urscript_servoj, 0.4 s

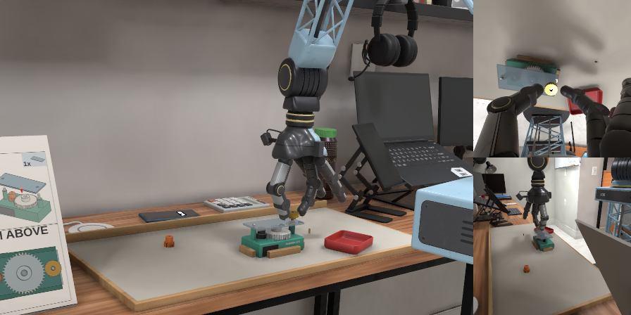R joints -7 33 -17 121 19 29 69, 605 -67 104, 0 0 -100, -6 -100 0, 31, tips 0 -29 176, 30 124 157, 0 26 177, -30 125 157. Torso joints 477. Base. Camera -203 962 422, 68 -71 -16, -72 -70 5
servoj([-0.1273, 0.5691, -0.2977, 2.1135, 0.3338, 0.4978, 1.2106])
rq_move(202)
set_thumb([0.000, -0.029, 0.176])
set_index([0.030, 0.124, 0.157])
set_middle([0.000, 0.026, 0.177])
set_ring([-0.030, 0.125, 0.157])
set_torso([0.477])
set_base([0.000, 0.000, 0.0000])

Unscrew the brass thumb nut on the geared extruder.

servoj([-0.3026, 0.6103, -0.5085, 2.1111, 0.5508, 0.5540, 1.8956])
